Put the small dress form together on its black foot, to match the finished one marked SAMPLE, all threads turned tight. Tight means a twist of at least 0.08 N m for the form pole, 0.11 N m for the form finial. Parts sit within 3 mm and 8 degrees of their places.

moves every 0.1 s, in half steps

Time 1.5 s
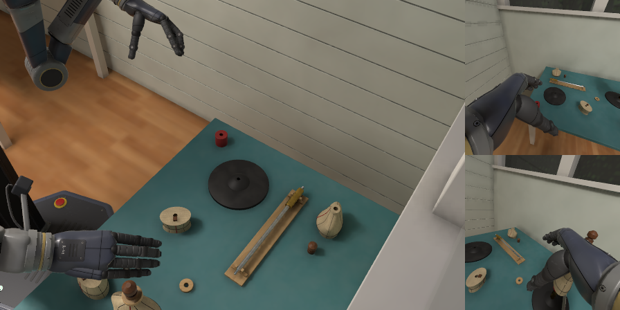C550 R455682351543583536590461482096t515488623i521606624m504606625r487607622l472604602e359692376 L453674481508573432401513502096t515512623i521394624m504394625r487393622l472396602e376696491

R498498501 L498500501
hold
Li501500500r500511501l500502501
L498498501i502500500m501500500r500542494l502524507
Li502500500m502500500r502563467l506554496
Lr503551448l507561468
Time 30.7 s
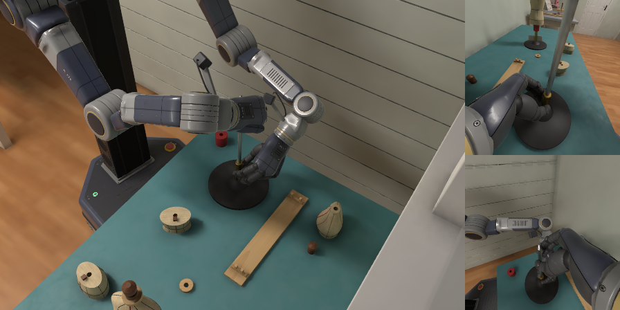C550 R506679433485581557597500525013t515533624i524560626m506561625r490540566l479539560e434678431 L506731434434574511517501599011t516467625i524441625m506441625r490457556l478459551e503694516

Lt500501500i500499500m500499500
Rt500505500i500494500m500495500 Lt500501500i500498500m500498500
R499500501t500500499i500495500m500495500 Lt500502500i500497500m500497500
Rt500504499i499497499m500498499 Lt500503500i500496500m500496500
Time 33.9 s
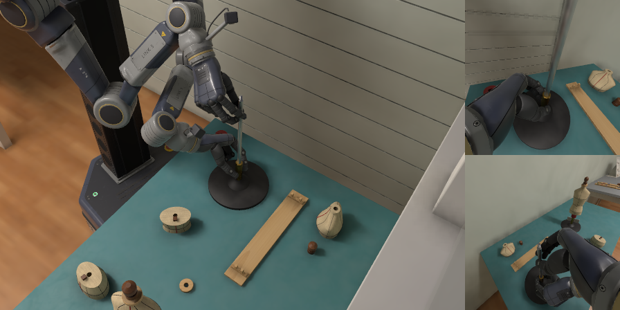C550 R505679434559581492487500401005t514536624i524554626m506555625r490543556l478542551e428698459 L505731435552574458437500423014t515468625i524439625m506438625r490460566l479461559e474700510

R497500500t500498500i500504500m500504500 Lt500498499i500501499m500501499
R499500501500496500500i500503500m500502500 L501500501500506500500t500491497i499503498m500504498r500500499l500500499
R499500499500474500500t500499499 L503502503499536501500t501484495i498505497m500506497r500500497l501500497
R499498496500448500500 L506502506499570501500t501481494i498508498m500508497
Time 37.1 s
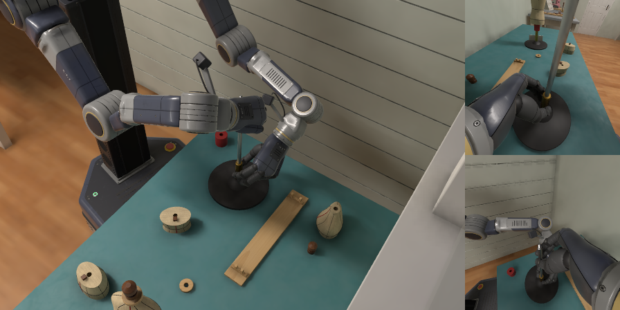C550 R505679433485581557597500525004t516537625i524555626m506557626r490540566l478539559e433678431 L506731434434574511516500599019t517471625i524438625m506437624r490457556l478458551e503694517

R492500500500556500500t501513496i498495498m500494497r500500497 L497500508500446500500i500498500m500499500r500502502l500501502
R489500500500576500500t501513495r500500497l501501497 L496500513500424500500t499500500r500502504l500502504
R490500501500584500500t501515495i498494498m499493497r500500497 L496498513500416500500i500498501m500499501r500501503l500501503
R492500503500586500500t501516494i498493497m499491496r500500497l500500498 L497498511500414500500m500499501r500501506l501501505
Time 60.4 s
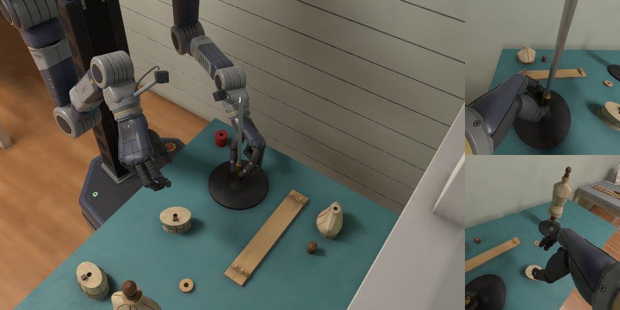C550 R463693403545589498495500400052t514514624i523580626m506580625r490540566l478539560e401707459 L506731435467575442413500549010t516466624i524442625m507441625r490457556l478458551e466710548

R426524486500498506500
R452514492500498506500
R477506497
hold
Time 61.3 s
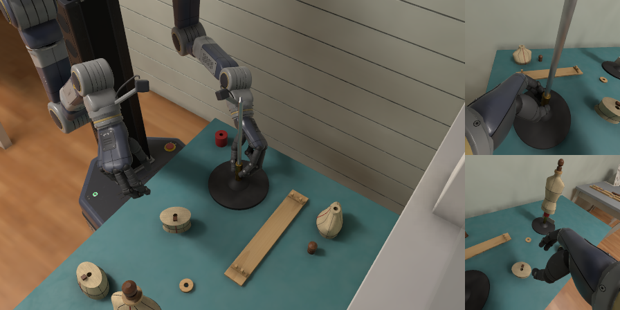C550 R454696401542591498496500400052t514514624i523580626m506580625r490540566l478539560e396709464 L506731435461575446419500559010t516466624i524442625m507441625r490457556l478458551e468710546

L506500497500570500500
L506498494499580501500
L503496497499564501500
L501496501500530500500
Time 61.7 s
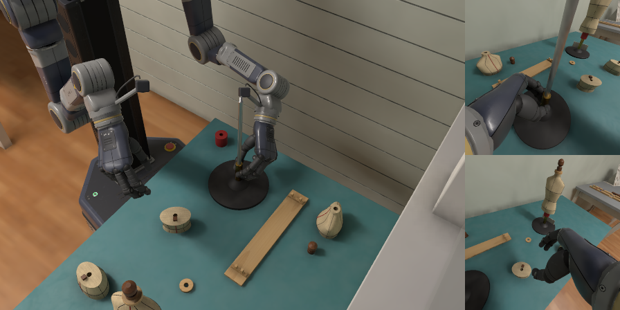C550 R454696401542591498496500400052t514514624i523580626m506580625r490540566l478539560e396709464 L506732435439574473459500591010t516466624i524442625m507441625r490457556l478458551e482707534

hold
hold
L500496503500506500500
L500498497500536500500
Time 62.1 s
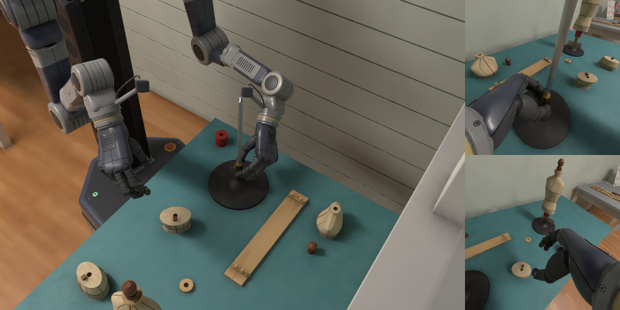C550 R454696401542591498496500400052t514514624i523580626m506580625r490540566l478539560e396709464 L506731435438575476464500593010t516466624i524441625m507441625r490457556l478458551e484707533

L500498494500568500500
L500498494500578500500
L499498496500574500500
L497496497500556500500t498477491
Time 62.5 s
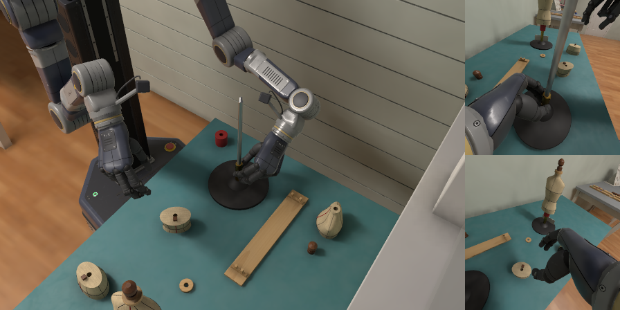C550 R454696401542591498496500400052t514514624i523580626m506580625r490540566l478539560e396709464 L506732434434575510515500599010t518467624i524441625m507441624r490457556l478458551e502695517

L499496501501528501500
Lt496476491i498509497m499510496
L500496506
hold
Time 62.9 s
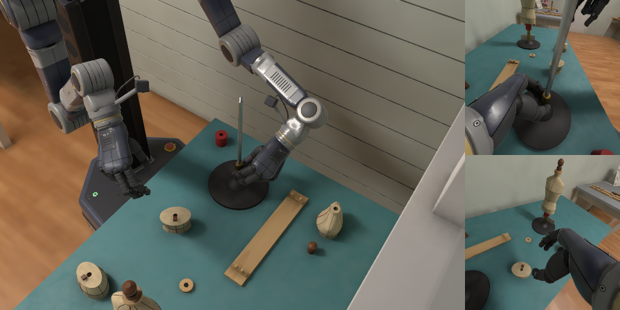C550 R454696401542591498496500400052t514514624i523580626m506580625r490540566l478539560e396709464 L506731434435574518527501596010t517466624i523441625m506441624r490457556l478458551e505690513

L500496503500506500500
L499496501500516500500t496478491
L499498501501524499500
L500498500501526499500
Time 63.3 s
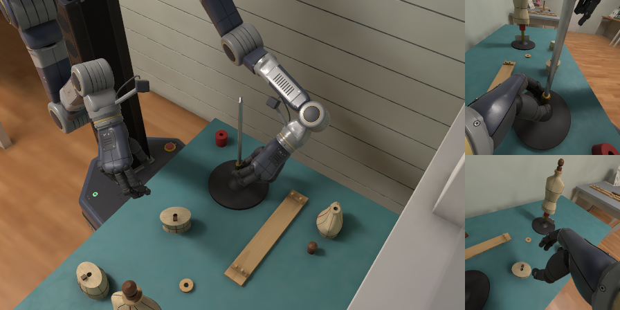C550 R454696401542591498496500400052t514514624i523580626m506580625r490540566l478539560e396709464 L506731434437574524536501593010t517466624i523442625m506441624r490457556l478458551e507686508

L500496503503520500500t494477491
L500496503
L501496504501504499500
hold
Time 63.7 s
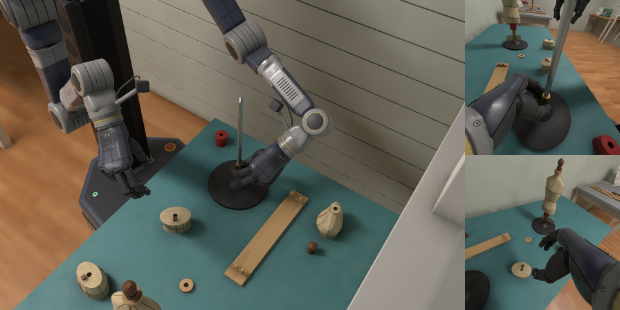C550 R454696401542591498496500400052t514514624i523580626m506580625r490540566l478539560e396709464 L506731434440574529545501590010t518466625i523442625m506441624r490457556l478458551e509681503

Lt493477490m500510497
R504504513500496500500 Lt496488496i500504499m500505499
R514514531499488499500 L501496504t501500500i500501500m500501500
R525524554500480497500 L501494504t500501500i500499500m500498500
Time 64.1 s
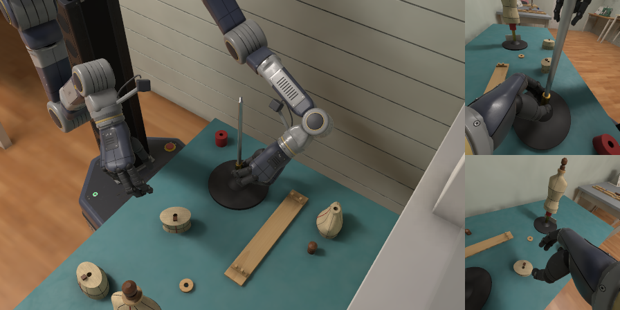C550 R455698404542591500500500400052t514514624i523580626m506580625r490540566l478539560e394709467 L506731434440574529545501589011t518467625i524441625m506441624r490457556l478458551e509681503

R535532572501472499500 Lt500502500i499498500m500497500
R540536582501468499500 L507494499t500503499i499497499m500497499
R540538582500468497500 L524490490t499508500i500493500m500492500r500501502l500501501
R541538581500468497500 L542478489501496499500t499515500i500485499m500483501r500500504l501502504
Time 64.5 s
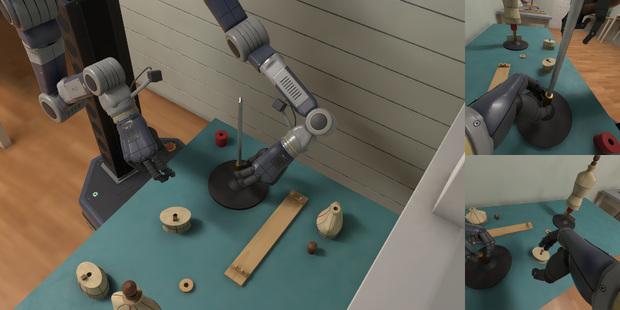C550 R463704418542590509520500402052t514514624i523580626m506580625r490540566l478539560e386709476 L508730433440574530545500589018t518470625i523437625m506438624r490457556l478458551e511675499

R542538582501466499500 L557462497500488497500t498521500i500475499m500478501r500501503l500501503
R538534575503470497500 L557460511500482494500t499525500i500473500m500475501r500502506l501502505
R528528559500476497500 L537470525501482493500t499525499i500477500m501476500l500500503
R523520548500482497500 L517480534500482494500m501485500r500500503l500500503
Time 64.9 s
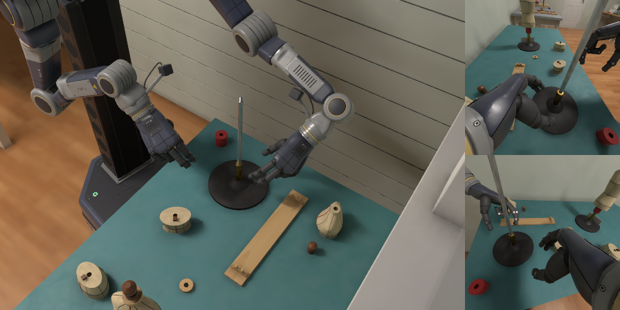C550 R472713436540589520543500410052t514514624i523580626m506580625r490540566l478539560e380709481 L520723434440576524535498594078t516499625i523405625m506407626r490460563l478460556e514676504

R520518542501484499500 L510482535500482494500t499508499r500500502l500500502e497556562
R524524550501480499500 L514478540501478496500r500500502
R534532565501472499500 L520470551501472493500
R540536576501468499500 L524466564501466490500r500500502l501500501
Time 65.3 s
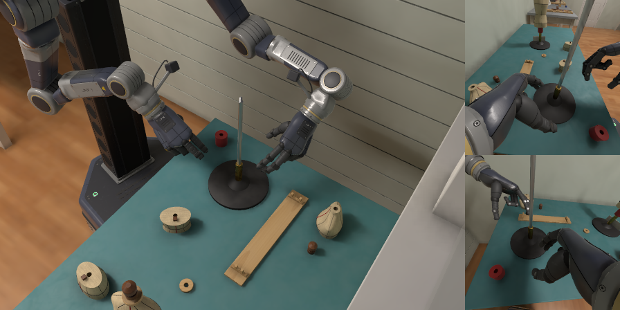C550 R478719448537589527557501418052t514514624i523580626m506580625r490540566l478539560e378708481 L524718442440579513518497598092t515507624i523400625m507400625r490460565l478460558e512688519

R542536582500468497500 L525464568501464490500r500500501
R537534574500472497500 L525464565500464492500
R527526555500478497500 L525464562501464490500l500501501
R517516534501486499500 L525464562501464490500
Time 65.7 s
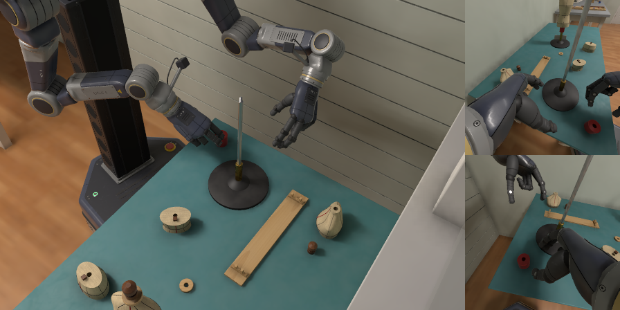C550 R486726464532588534573500432052t514514624i523580626m506580625r490540566l478539560e378709479 L530711456445583497489496599092t515507624i523400625m507400625r490460566l479461559e506697532

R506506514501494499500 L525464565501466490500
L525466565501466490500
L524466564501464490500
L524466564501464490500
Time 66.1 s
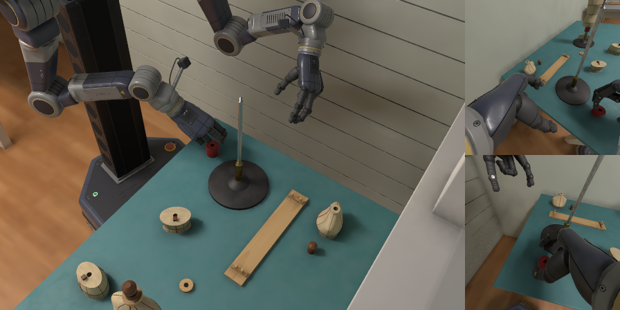C550 R487727466531588536575500434052t514514624i523580626m506580625r490540566l478539560e378709479 L537703470454587483462498592092t515507624i523400625m507400625r490460566l479461560e500702539

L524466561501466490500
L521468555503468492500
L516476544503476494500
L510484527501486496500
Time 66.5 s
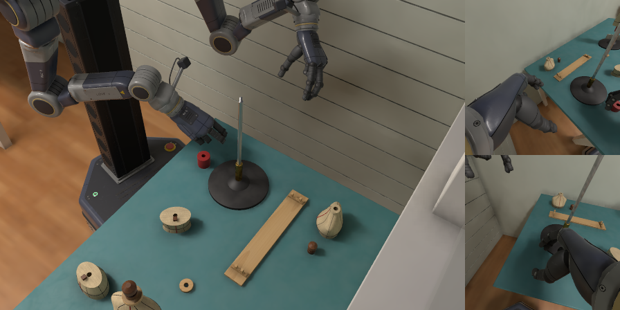C550 R487727466531588536575500434052t514514624i523580626m506580625r490540566l478539560e378709479 L542697481465590475441500581092t515507624i523400625m507400625r490460566l479461560e496704542

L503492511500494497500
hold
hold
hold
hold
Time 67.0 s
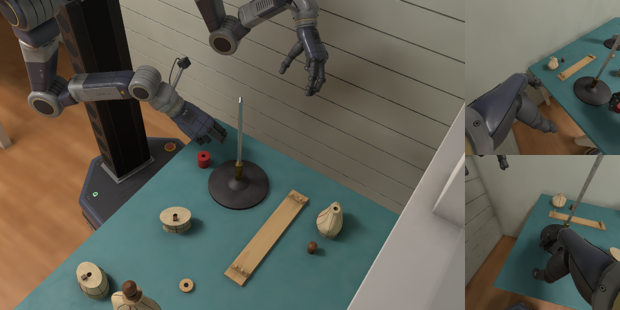C550 R487727465531588536575500434052t514514624i523580626m506580625r490540566l478539560e378709479 L543696483467591474439500579092t515507624i523400625m507400625r490460566l479461560e496704543

R486500480
R472500455
R460498432499500501500
R453498422
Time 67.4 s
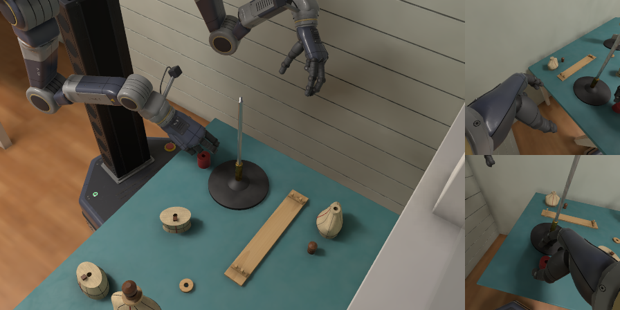C550 R481727454531589535575500434052t514514624i523580626m506580625r490540566l478539560e377708482 L543696483467591474439500579092t515507624i523400625m507400625r490460566l479461560e496704543

R459498434
R470498453
R484498476
hold
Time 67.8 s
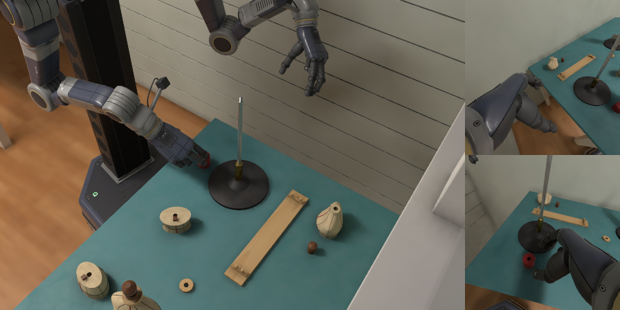C550 R476727446531588535575500434052t514514624i523580626m506580625r490540566l478539560e378708484 L543696483467591474439500579092t515507624i523400625m507400625r490460566l479461560e496704543

hold
hold
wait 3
R506518508
R516536518
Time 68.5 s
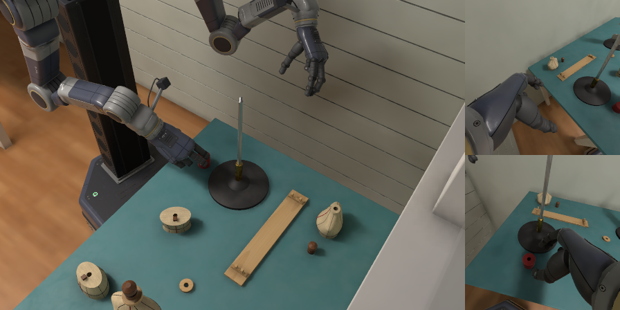C550 R477728446531589535575500434052t514514624i523580626m506580625r490540566l478539560e377708484 L543696483467591474439500579092t515507624i523400625m507400625r490460566l479461560e496704542

R518544524
R517542520499500499500
R511536514
R506528511
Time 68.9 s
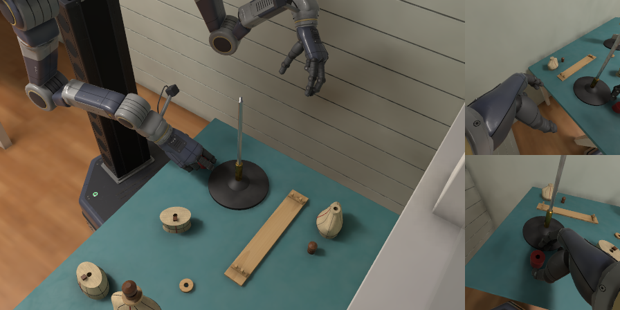C550 R481738450531589535575500434052t514514624i523580626m506580625r490540566l478539560e376708484 L543696483467591474439500579092t515507624i523400625m507400625r490460566l479461560e496704542

R500516506
hold
hold
R499498499
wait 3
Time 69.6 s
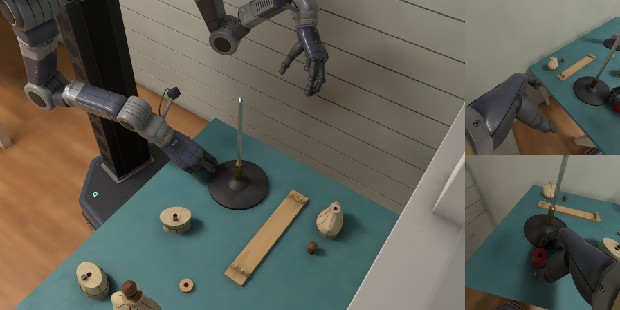C550 R481740451531589535575499434052t514514624i523580626m506580625r490540566l478539560e375708484 L543696483467591474439500579092t515507624i523400625m507400625r490460566l479461560e496704542

R499498499
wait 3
Rt501506500i500494500m500495500
hold
Ri500494500m500495500
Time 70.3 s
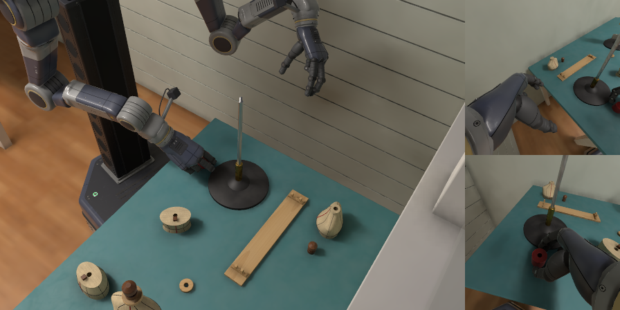C550 R481740451531589535575499434042t515519624i523575626m506575625r490540566l478539560e376708484 L543696483467591474439500579092t515507624i523400625m507400625r490460566l479461560e496704542

Rt500504500i500493499m500495500
Rt500504500i500493500m500495500
Ri500494500m500495500
Rt500504500i500495500m500495500
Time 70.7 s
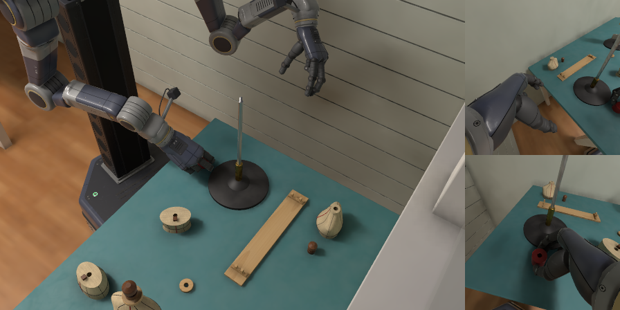C550 R481740451531589535575499434033t515521625i524569626m506570625r490540566l478539560e376708484 L543696483467591474439500579092t515507624i523400625m507400625r490460566l479461560e496704542

Rt500499500i500500499m500495500
Rm500495500
Rt500505499i500496499m500499499
Rt501514497i499492499m500497498r500500498l501500498
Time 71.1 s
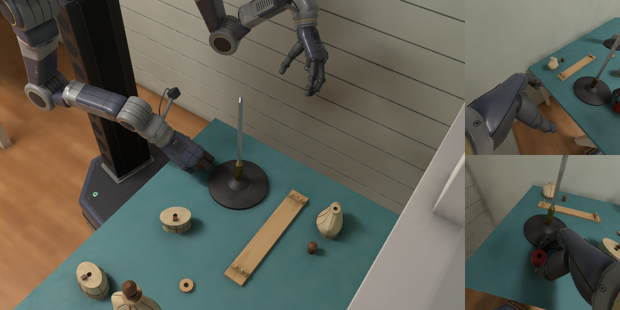C550 R481740451531589535575499434032t515521624i524567625m506567625r490540566l478539560e376708484 L543696483467591474439500579092t515507624i523400625m507400625r490460566l479461560e496704542

Rr500500497
Rt501513498m500496499l501500497
Rt501513497i499492498m500495498r500500497
Rr500500497l501500497
Rt501514497
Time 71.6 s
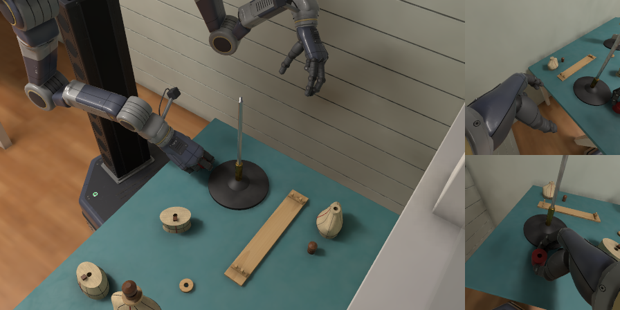C550 R481740451531589535575499434030t515523624i524567626m506567625r490540562l479539557e376708484 L543696483467591474439500579092t515507624i523400625m507400625r490460566l479461560e496704542

Ri499491498r500500497l500500498
R497490500l500500498
R497472500t502515497r500501497l500500498
R499446496l500501498
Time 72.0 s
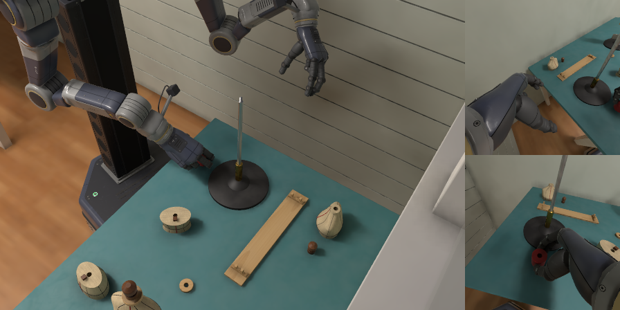C550 R481735451531589535575499434030t515523624i524567626m506567625r490540558l479540553e376708484 L543696483467591474439500579092t515507624i523400625m507400625r490460566l479461560e496704542

R499422490m500494499
R494408475i498490497m500494498r499501499l500501499
R492404458t502516496l500501499
R490404448t502518496i498489497m500493498r500501499
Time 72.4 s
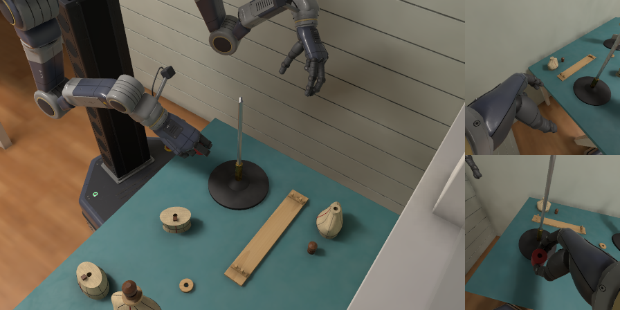C550 R480718445531589534575499434029t515523624i524567626m506566625r490541557l478541552e383709478 L543696483467591474439500579092t515507624i523400625m507400625r490460566l479461560e496704542

R492404446500498500500m500494498r500501499l500501499
R496402448r500502499
R503400452501498501500
R514398458501496501500e579472401
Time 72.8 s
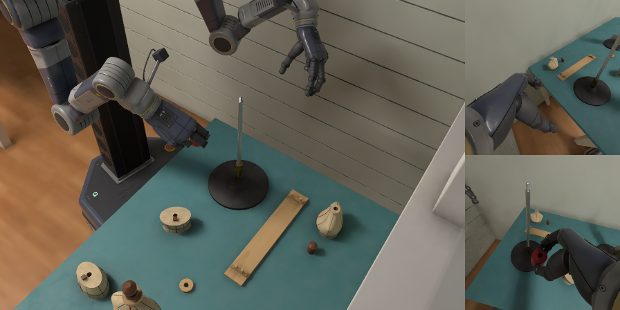C550 R479697434530589535576500435029t515523624i524567626m506566625r490543556l478542551e399708463 L543696483467591474439500579092t515507624i523400625m507400625r490460566l479461560e496704543

R524400465500496500500e579458401
R534402472
R545402480500496500500
R550402484500496500500
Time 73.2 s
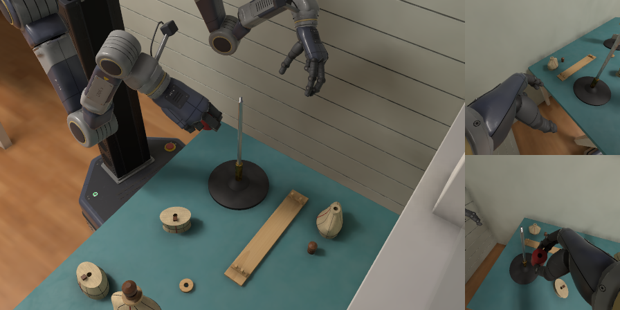C550 R487676427529589536578500437029t515523624i524567626m506566625r490543556l478542551e416697443 L543696483467591474439500579092t515507624i523400625m507400625r490460566l479461560e496704543

R552404487499496499500
R547416490
R535436493501498499500
R521460496501498499500
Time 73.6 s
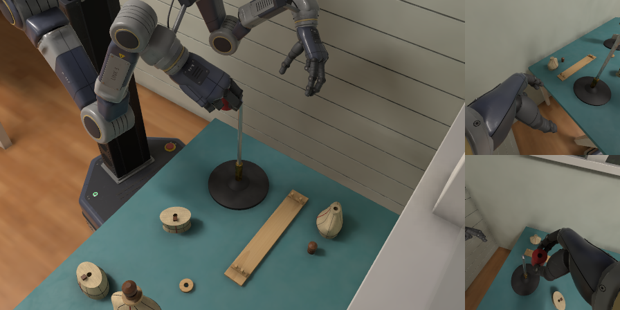C550 R498657424528589537579500439029t515523624i524567626m506566625r490543556l478542551e430683433 L543696483467591474439500579092t515507624i523400625m507400625r490460566l479461560e496704543

R507482499
R499494501499500499500t503518496
hold
R497500500
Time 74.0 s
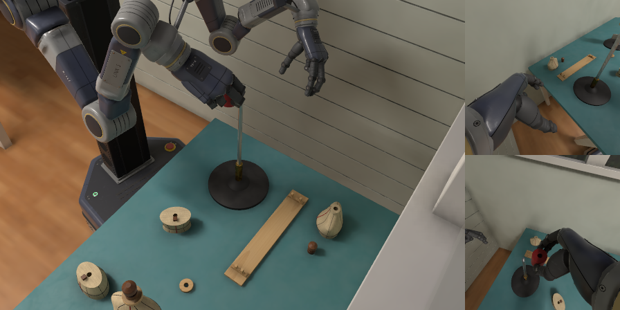C550 R499655424528589536579499439029t515523624i524567626m506566625r490543556l478542551e432681432 L543696483467591474439500579092t515507624i523400625m507400625r490460566l479461560e496704543

hold
R497500500
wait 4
R496500501
hold
hold
hold
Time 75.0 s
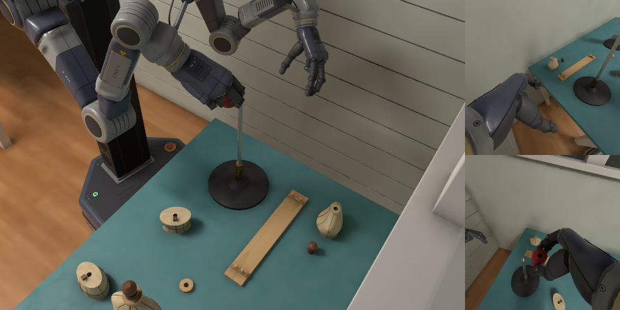C550 R498656424529589536579499439029t515523624i524567626m506566625r490543556l478542551e431681432 L543696483467591474439500579092t515507624i523400625m507400625r490460566l479461560e496704543

R511502520499500501500
R524506538499500504500
R530506544
R525508537497500503500
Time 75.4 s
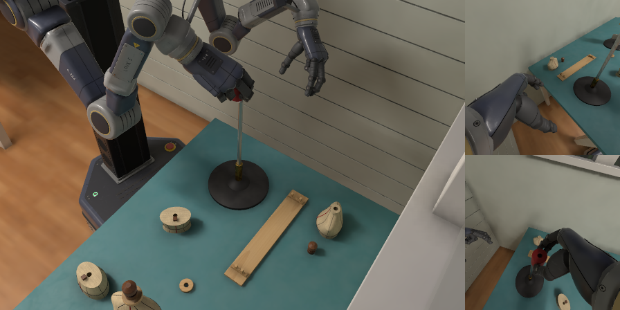C550 R504657431526590536579501439029t515523624i524567626m506566625r490543556l478542551e434681435 L543696483467591474439500579092t515507624i523400625m507400625r490460566l479461560e496704543

R513514521
R501518507500500500500
R496520501
R497520500t503517496i498488496
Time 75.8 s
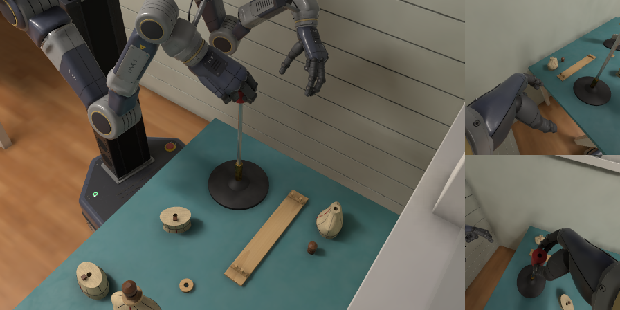C550 R505661433526590535579501439029t515523624i524567626m506566625r490543556l478542551e433683437 L543696483467591474439500579092t515507624i523400625m507400625r490460566l479461560e496704543

R497520500
R497518500
R496512501
hold
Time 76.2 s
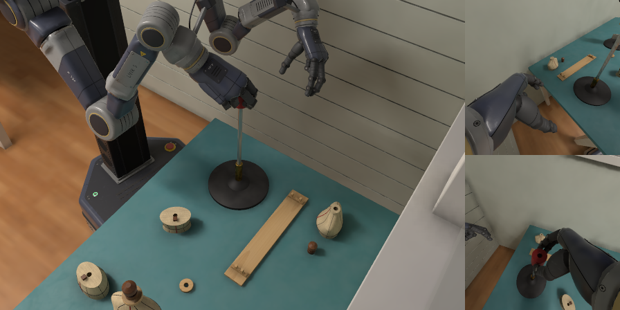C550 R505665433526590535579501439029t516523624i524567625m506566625r490543556l478542551e431686438 L543697483467591474439500579092t515507624i523400625m507400625r490460566l479461560e496704543

hold
R497526503
R497554503
R496578501
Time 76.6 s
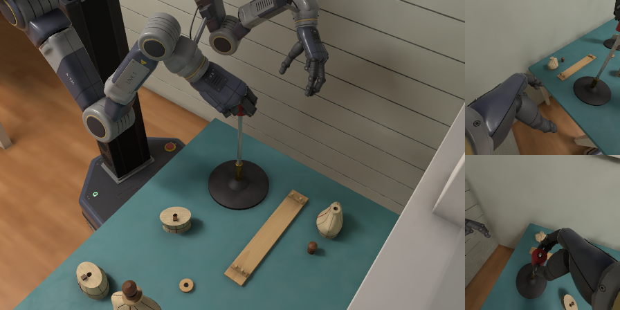C550 R505673433526590535579501439029t516523624i524567625m506566625r490543556l478542551e428689440 L543696483467591474439500579092t515507624i523400625m507400625r490460566l479461560e496704543

R496590501
R496596501
R496598501t501517496m500495499
R497600503
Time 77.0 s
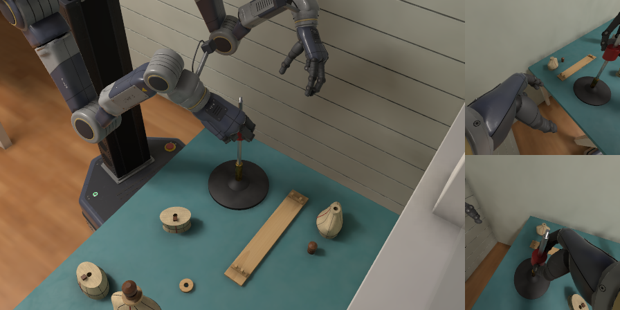C550 R505691433526590535579501439029t516523624i524567625m506566625r490543556l478542551e417699448 L543696483467591474439500579092t515507624i523400625m507400625r490460566l479461560e496704543

R497598503
R496592501
R496582501
R496560501
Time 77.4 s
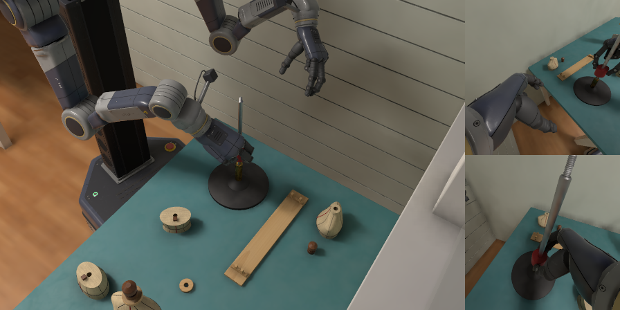C550 R505712433526590535580501439029t515523624i524567625m506567625r490543556l478542551e408705456 L543696483467591474439500579092t515507624i523400625m507400625r490460566l479461560e496704543

R496536501
R496524501
R497518500
R497512500
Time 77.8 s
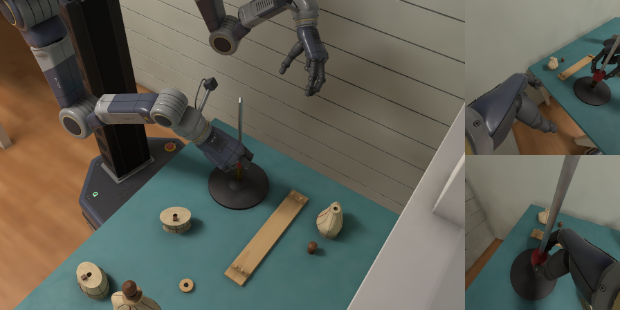C550 R505717433526590535579501439029t515523624i524567625m506567625r490543556l478542551e406706457 L543696483467591474439500579092t515507624i523400625m507400625r490460566l479461560e496704543

hold
Rt504517496
hold
Rt502513498i499490498m500496499
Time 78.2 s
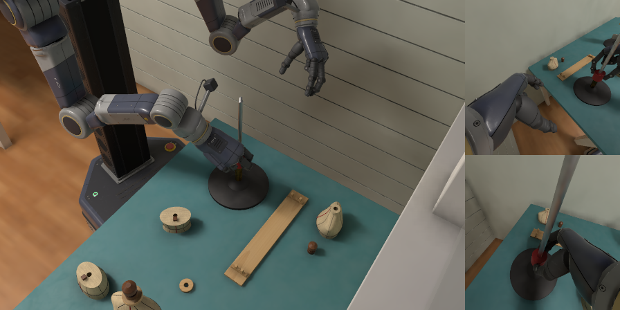C550 R505717433526590535579501439029t516523624i524567625m506567625r490543556l478542551e405706458 L543696483467591474439500579092t515507624i523400625m507400625r490460566l479461560e496704543

Rt500504499i499497499m500499499
R497498503t499499500i500501500m500501500
Rt499498500i500502500m500502500
R496498499t500497500i500503500m500503500
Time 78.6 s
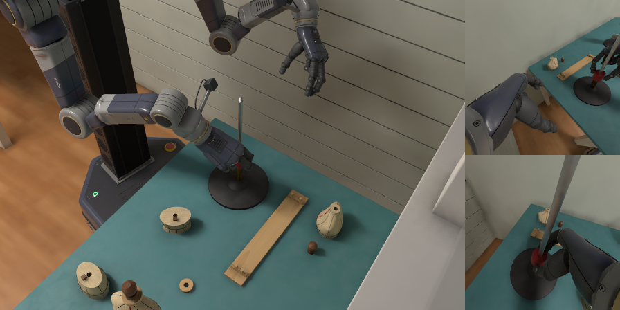C550 R505717433526590535579501439034t515521624i524570625m506569625r490543556l478542551e406706458 L543697483467591474439500579092t515507624i523400625m507400625r490460566l479461560e496704543

R487494487t500496500i500504500m500504500
R476488470t500489500i499513500m500514500r500498504l501498502
R458482452t500482500i499519500m500520500r500499503l500499503
R441480435t500477500i500524500m500525500r500498507l501498506
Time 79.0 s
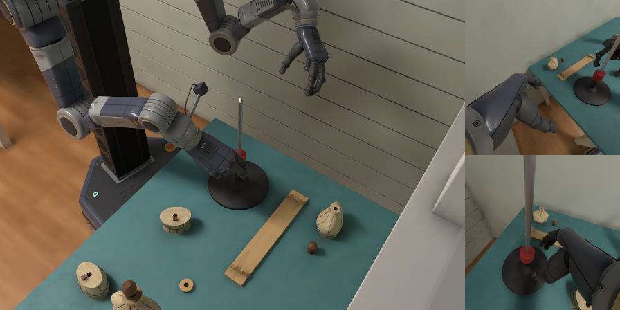C550 R500715427526590535579501439057t515511625i524582626m506582626r490542559l478540553e404706457 L543696483467591474439500579092t515507624i523400625m507400625r490460566l479461560e496704543

R426492429500502500500t500481500i500521500m500522500r500500504l500499504
R418504429500504500500t500486499r500500504
R414512431500506500500i500506499r500500502l500500502
R414514431r500500502l501499502
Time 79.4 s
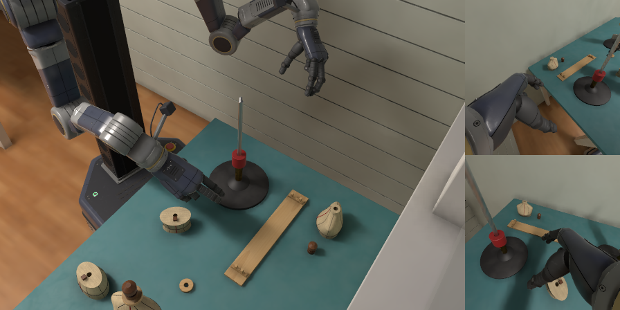C550 R480716410527590534577501437096t515490624i524604625m506604626r490541564l478539558e400707457 L543696483467591474439500579092t515507624i523400625m507400625r490460566l479461560e496704543

R414512431500504500500r500500502l501500502
R414514431500506500500
R414514431r500499501l500500501
R415514429500504500500
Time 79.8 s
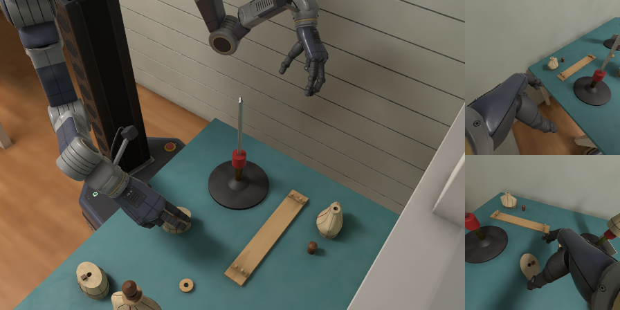C550 R462719394529590533575500434096t515490623i524604625m506604626r490541566l479539559e397707456 L543696483467591474439500579092t515507624i523400625m507400625r490460566l479461560e496704543

R415514429500506500500
R415514432
R415512432500504500500
R414512431500506500500
